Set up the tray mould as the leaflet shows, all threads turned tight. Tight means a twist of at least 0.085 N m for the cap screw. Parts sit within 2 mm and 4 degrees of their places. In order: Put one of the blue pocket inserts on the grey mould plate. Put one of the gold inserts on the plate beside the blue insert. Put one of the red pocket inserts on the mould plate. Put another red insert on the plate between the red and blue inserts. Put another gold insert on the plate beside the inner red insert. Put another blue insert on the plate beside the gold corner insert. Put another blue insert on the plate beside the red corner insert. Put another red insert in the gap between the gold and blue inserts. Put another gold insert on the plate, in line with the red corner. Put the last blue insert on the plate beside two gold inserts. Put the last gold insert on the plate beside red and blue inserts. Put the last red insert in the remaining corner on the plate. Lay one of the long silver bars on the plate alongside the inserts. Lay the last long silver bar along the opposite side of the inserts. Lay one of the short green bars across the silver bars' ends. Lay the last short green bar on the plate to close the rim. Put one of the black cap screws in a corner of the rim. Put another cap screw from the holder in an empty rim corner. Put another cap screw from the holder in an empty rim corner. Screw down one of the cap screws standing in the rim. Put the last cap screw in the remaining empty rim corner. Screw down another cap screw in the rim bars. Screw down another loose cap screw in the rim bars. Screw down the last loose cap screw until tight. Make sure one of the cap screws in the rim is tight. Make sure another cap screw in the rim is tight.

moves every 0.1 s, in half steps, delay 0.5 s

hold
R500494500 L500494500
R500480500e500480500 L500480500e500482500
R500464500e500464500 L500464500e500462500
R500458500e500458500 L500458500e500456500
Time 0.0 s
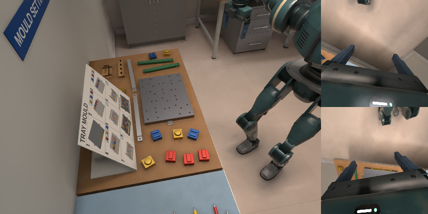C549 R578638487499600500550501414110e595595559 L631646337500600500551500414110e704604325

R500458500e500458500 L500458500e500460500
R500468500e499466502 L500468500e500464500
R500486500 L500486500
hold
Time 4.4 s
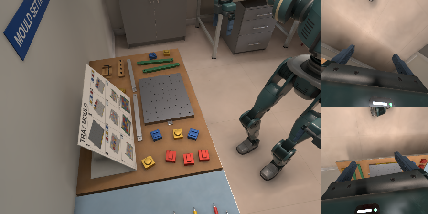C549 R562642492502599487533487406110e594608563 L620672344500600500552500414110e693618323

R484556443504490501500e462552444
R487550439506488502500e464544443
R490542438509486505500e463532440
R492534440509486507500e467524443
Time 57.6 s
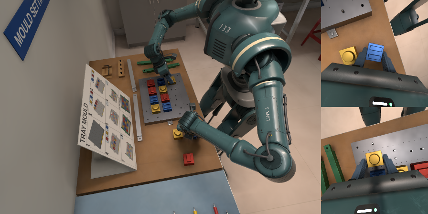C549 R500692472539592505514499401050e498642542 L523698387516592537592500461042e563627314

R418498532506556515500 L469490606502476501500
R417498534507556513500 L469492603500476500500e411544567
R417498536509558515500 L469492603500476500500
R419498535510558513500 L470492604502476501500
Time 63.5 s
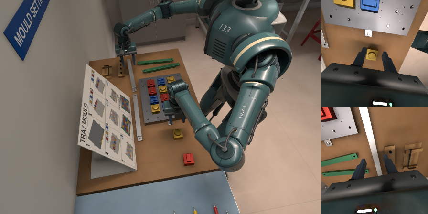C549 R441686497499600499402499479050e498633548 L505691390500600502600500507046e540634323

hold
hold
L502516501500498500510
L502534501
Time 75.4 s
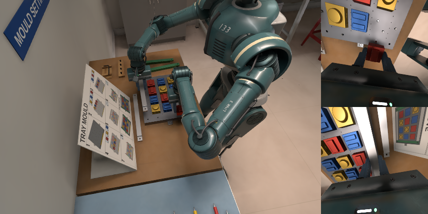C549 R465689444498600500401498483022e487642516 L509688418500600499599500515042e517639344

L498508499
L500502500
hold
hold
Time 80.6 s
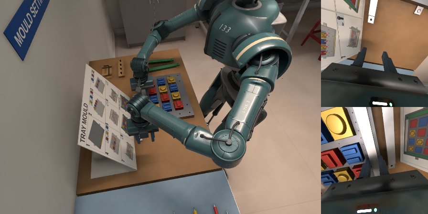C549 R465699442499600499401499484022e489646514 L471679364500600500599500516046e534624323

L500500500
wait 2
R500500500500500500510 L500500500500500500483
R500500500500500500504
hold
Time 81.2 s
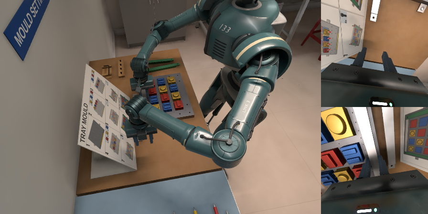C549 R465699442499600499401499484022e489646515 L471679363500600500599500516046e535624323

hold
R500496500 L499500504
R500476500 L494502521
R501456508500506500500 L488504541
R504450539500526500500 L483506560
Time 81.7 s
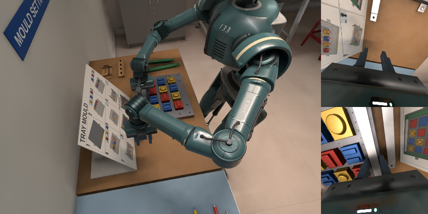C549 R465699442499600499401499484026e489646515 L471679363500600500599500516029e535624323

R508456573500546500500 L479508578
R514474598498558499500 L475508590
R517492611500562497500 L472508596
R516500618501564498500 L471510600
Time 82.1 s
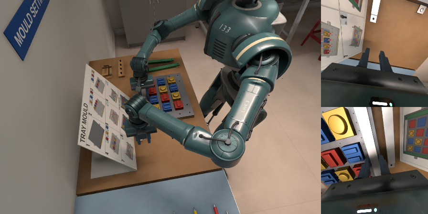C549 R465695442499600499401499484026e488644515 L470679367500600500599500516029e531625325

R516504618501564498500 L471510600
R517504616500564500500 L474510594
R517504613500562500500 L477508584500498500500
R516502615501562498500 L481508572
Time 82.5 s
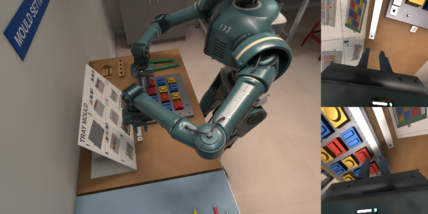C549 R468687463499600499404499527026e494643534 L464681387500600499599500516029e519628336

R516502615501564498500 L484510559
R515502612500562500500 L487512538
R515504606500558500500 L494512521
R513504590501550498500 L498510509
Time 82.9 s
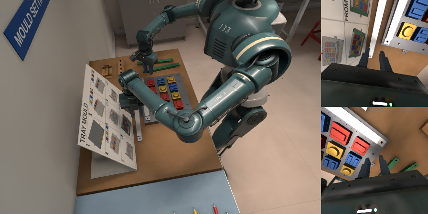C549 R471688486499600498424500565026e508639556 L459683406500600499599500517029e508630352

R510506574501540498500 L499508502
R506510551500528500500
R502512530502516501500
R500510513
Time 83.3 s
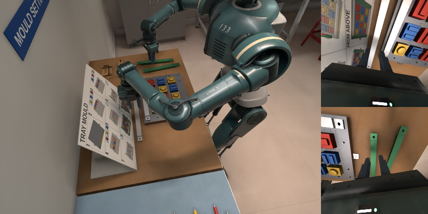C549 R475689514499600498468501595026e525628571 L456685417500600499599500517029e504631360

R500506503500502500500
hold
hold
hold
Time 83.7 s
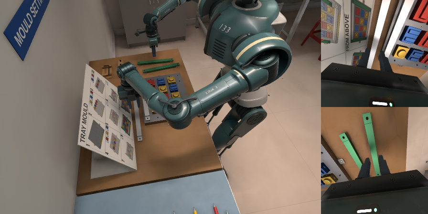C549 R477691525499600499489501599026e532621575 L455686418500600499599500517029e504632361

L502524501
L503550500
L503564500500502500500
L502568501502502501500
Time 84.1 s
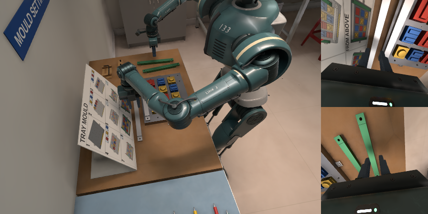C549 R477692526499600499491501600026e533621575 L455686418500600499599500517029e504632361

L502556501
L500536500
L500516500
L500506500
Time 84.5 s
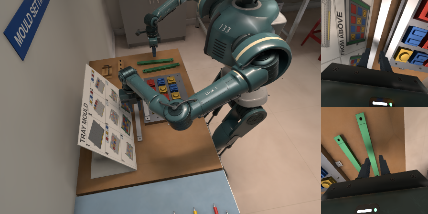C549 R477692526499600499491501600026e533621575 L456696418500600499599500517029e505636362

hold
hold
L500500500500500500471
hold
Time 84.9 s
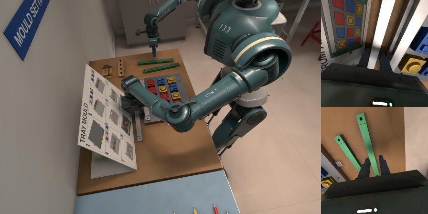C549 R477692526499600499491501600026e533621575 L456704418500600500599501516029e506639363

hold
hold
L500496500
L500478500
L502456501
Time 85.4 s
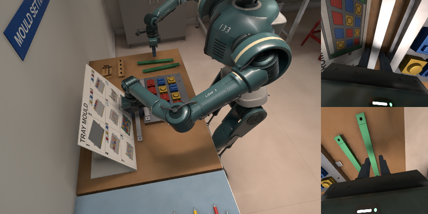C549 R477692526499600499491501600026e533621575 L456705418499600500599501516023e506639363

R502500501 L511436506
L523424513
L550436530
L578458544
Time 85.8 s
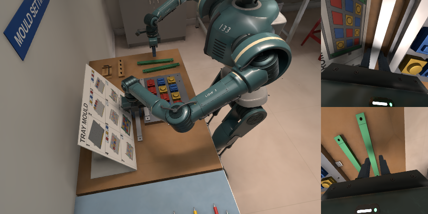C549 R477692526499600499491501600026e533621575 L456703418500600500599501516022e506639362

L591478552
L594492555
L594500555
L596500553
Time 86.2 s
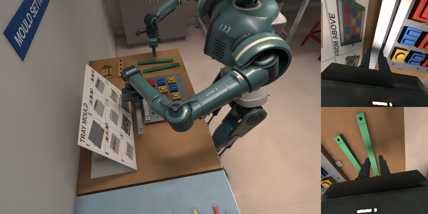C549 R477692526499600499491501600026e533621575 L462689421499600500599501516022e505634359

L597500555
L594500555
L591500552
L585504547
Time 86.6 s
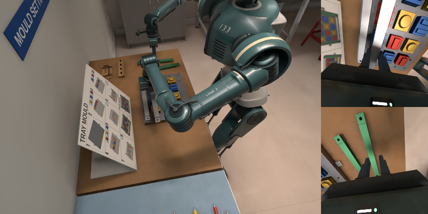C549 R477692526499600499491501600026e533621575 L483686432499600499599501516022e506636361

L570512541
L552518531
L528524517
L511526506
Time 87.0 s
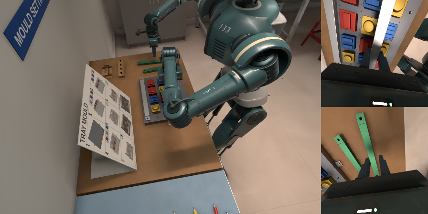C549 R477692526499600499491501600026e533621575 L506687445499600499599501516022e504640370

L503518500
L498508499
L498502499
L500500500
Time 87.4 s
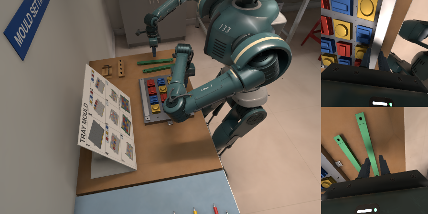C549 R477692526499600499491501600026e533621575 L516691451499600499599501516022e505645377

hold
hold
hold
R502518491501500498510 L500506500
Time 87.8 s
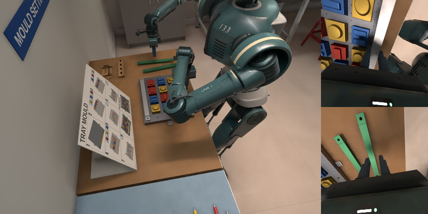C549 R477692526499600499491501600026e533621575 L516694451499600499599501516022e506646377

R504536483 L501514498
R504546485 L500514497
R503548490502500501500 L500508500
R502540494 L502506501
R501528498 L500506500
R502514501 L500504500
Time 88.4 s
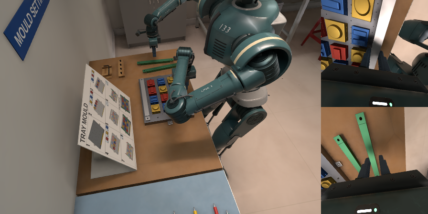C549 R477694525500600499491501600033e531624574 L516695451499600499599501516022e506647377

L500506500
L502510501
L503512500
L503506500501500498500
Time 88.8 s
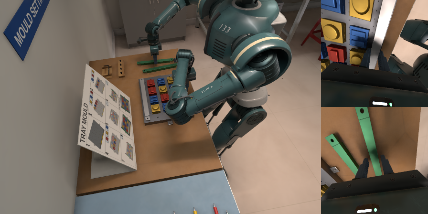C549 R477704523499600500491500600036e530628573 L516697451499600499599501516022e506647377

hold
hold
L500498500500500500500
hold
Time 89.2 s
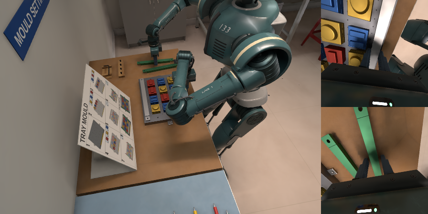C549 R478705523499600500491500600036e530628573 L516700451499600499599501516022e507648377

hold
hold
R500500500500500500464 L500500500500500500510
L500500500500500500504
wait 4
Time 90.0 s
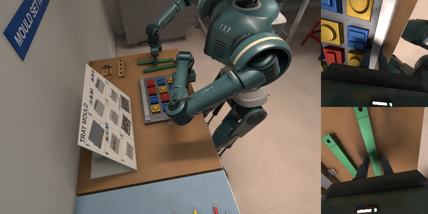C549 R478705523499600500491500600028e530628573 L516700451499600499599501516026e507648376

R498492499 L500492500
R498470499 L500472500
R502448488 L498452486
R508438458500498500500 L497444456
R513442426500496500500 L495452427
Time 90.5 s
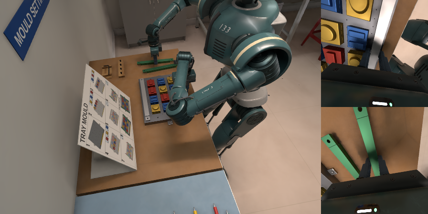C549 R478705523499600500491500600022e530628573 L516700451499600499599501516026e507648376

R517458401500494500500 L492468401
R519474390500494500500 L492480389498500499500
R519482387498494499500 L491488386
R518490394 L490490384
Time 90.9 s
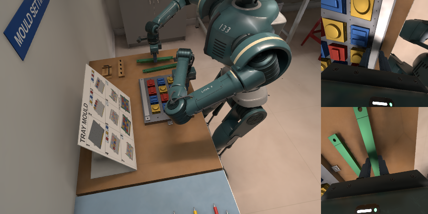C549 R478697521499600500491500600022e529626573 L516692448499600500599501516026e505644373

R517500411499496502500 L493492384
R512512433499496502500 L493490384
R506522464 L491490386
R502526488 L490490384
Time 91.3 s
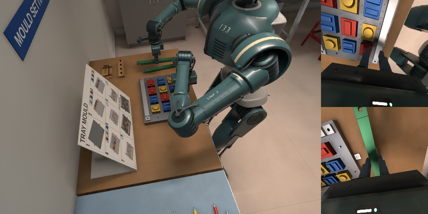C549 R482689499499600500487500599022e517638563 L514685426500600499599500516026e513638348

R501518498 L491490383
R502508501 L491490383
L491492386
L492492389
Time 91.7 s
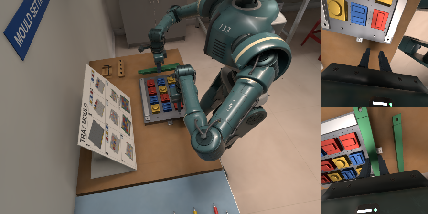C549 R485690482498600499484501599022e510646553 L512683401500600500599500516026e533629326

L495492404
L495492419
L494494437
L495496458
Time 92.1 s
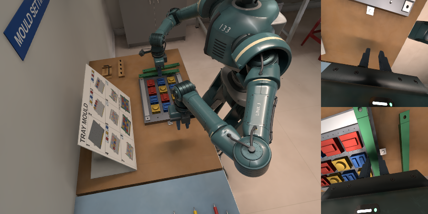C549 R485693481499600499484501599022e510647553 L510681372500600500599500517026e557620314

L498500480
hold
hold
R503504502502498491500
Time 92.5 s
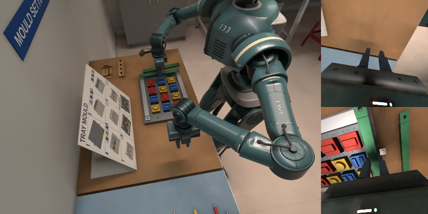C549 R485693481499600499484501599022e510647553 L508679355500600500599500517026e570615312

R506508502502498484500
R503510502
R502510501
R500508500
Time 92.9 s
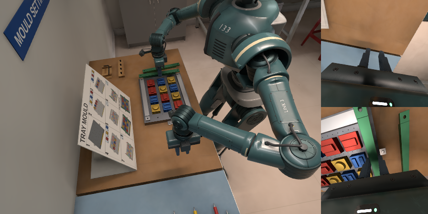C549 R485693481499600499484501599022e510647553 L508679351500600500599500517026e571614312

R498504496
R497504495
R497506498
R497506500
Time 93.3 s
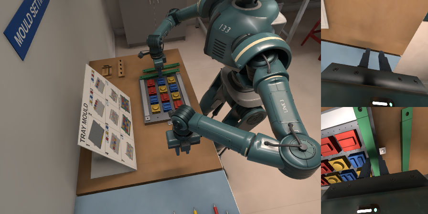C549 R486695482506600500483501599022e510647552 L508679351500600500599500517026e571614312

R496506502499498504500
R496506502499500507500 L500500500
R497504500499500507500
R499506502498500506500
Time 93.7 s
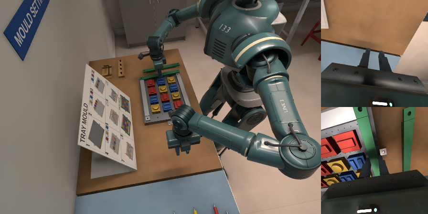C549 R485697481506600500484501599022e510648551 L508679351500600500599500517026e571614312

R500510500498500506500
hold
hold
R500500500
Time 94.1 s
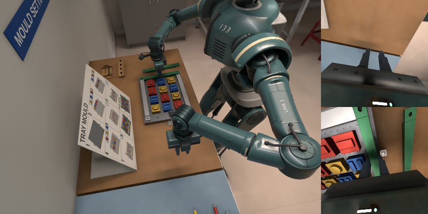C549 R485698481502600499483501599022e511648552 L508679351500600500599500516026e571614312

hold
hold
hold
R500500500500500500510
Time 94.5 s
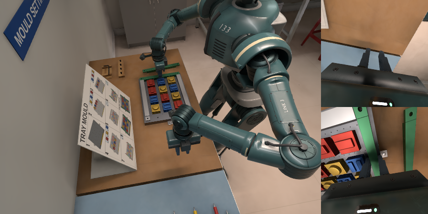C549 R485699481499600498483502599022e512648553 L508679351500600500599500517026e571614312

R500500500500500500504
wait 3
R500484500
R500462503
R498452524500498500500
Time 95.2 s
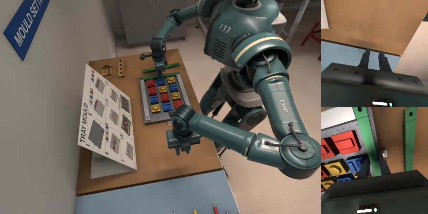C549 R485699481499600498483501599026e512648553 L508679351500600500599500517026e571614312

R499452553500496500500
R500468580500494500500
R502492594500492500500
R501504588501494498500
R501506572501496498500
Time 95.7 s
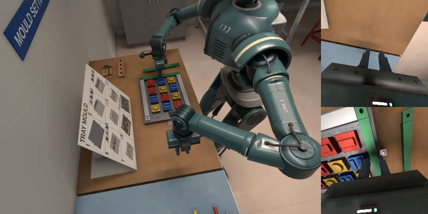C549 R485693482499600498483502599026e511645555 L508679351500600500599500517026e571614312

R500510551
R501514531502498501500
R500512516
R499508504
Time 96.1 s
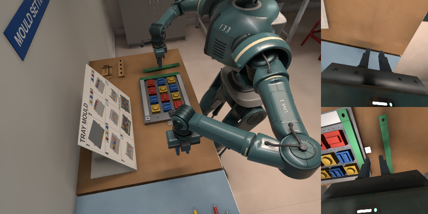C549 R486688500499600499478501598026e523633568 L508679351500600500599500516026e571614312

hold
hold
hold
R503518492499500502510
